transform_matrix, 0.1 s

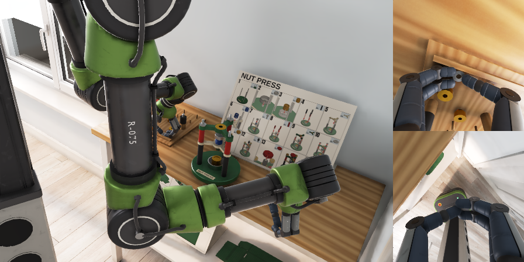R 422 -255 119, 0 0 -100, -28 -96 0, 0, tips 0 -4 128, 12 4 130, -12 5 130. L 434 373 9, 0 0 -100, -65 76 0, 9, tips 0 14 128, 12 -13 131, -12 -12 130. Base. Camera -88 -629 770, 47 70 -55, 85 -52 7
right matrix: 0.959 -0.284 0.004 0.422 -0.284 -0.959 0.003 -0.255 0.003 -0.004 -1.000 0.119; gripper: 0.000; thumb: 0.000 -0.004 0.128; index: 0.012 0.004 0.130; middle: -0.012 0.005 0.130
left matrix: -0.763 -0.646 -0.003 0.434 -0.646 0.763 0.001 0.373 0.002 0.002 -1.000 0.009; gripper: 0.009; thumb: 0.000 0.014 0.128; index: 0.012 -0.013 0.131; middle: -0.012 -0.012 0.130
base: 0.000 0.000 0.000

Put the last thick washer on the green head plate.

right matrix: 0.959 -0.284 0.004 0.422 -0.284 -0.959 0.004 -0.255 0.003 -0.005 -1.000 0.120
left matrix: -0.764 -0.646 -0.003 0.434 -0.646 0.764 -0.002 0.372 0.004 0.001 -1.000 0.018; gripper: 0.000; thumb: 0.000 0.012 0.128; index: 0.012 -0.010 0.129; middle: -0.012 -0.010 0.129
